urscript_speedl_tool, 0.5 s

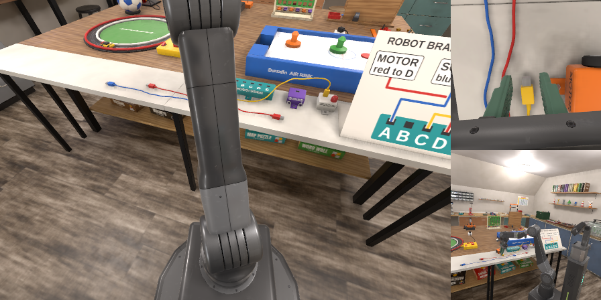R -105 423 699, -23 97 6, 26 0 96, 33. Base. Camera 457, 0 75 66, 100 0 0

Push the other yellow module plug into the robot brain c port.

speedl(in_tool([-0.030, -0.001, -0.036, 0.01, 0.85, 0.00]), a=5)
rq_move(179)
set_base([0.000, 0.000, 0.000])
